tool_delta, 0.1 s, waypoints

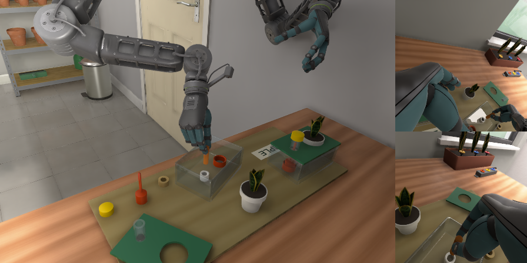R 39 415 580, 28 95 -11, -37 0 -93, 2, tips 15 33 124, 16 57 126, 6 44 66, -10 41 59. L 260 202 741, -79 57 -24, -46 -27 85, 96, tips 15 12 123, 21 -106 124, 4 -106 125, -13 -107 122. Camera 541, 2 54 84, 100 -4 0

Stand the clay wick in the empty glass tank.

R494501517500500500499t501506498i501494498m500500501r500500501 L500500500
